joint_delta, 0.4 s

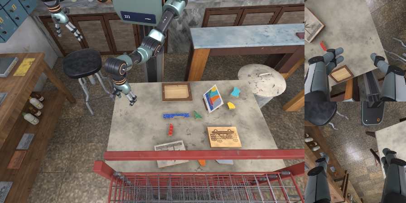R joints 3 124 128 -60 72 122, 368 -366 425, 0 0 -100, 0 100 0, 126, tips 0 -75 146, 12 74 147, -12 74 147. L joints 55 -17 60 -11 -115 84, 635 87 287, 0 0 -100, -27 -96 0, 66, tips 0 47 146, 12 -36 147, -12 -36 147. Torso joints 933. Base. Camera 1044 387 968, -53 -20 -83, -29 96 -5

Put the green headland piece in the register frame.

R500498500499502500500 L499499501499500500485t500492499i500507499m500507499 B500500500
